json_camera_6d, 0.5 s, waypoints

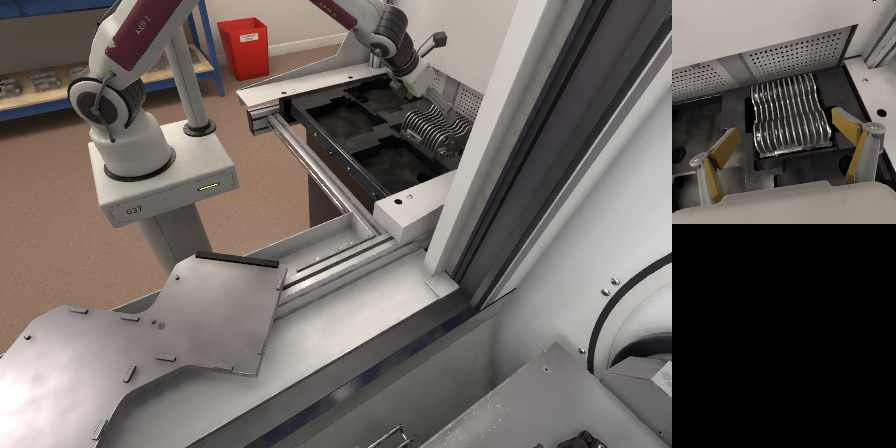R 251 -306 892, 55 27 79, 51 64 -57, 144. Camera 556, 3 -68 -73
{"arm": {"position": [0.251, -0.306, 0.892], "rotation": [0.661, -0.720, -0.211, 0.514, 0.639, -0.573], "gripper": 0.144}}

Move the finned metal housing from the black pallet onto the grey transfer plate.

{"arm": {"position": [0.303, -0.282, 0.955], "rotation": [0.661, -0.720, -0.212, 0.513, 0.639, -0.573], "gripper": 0.144}}
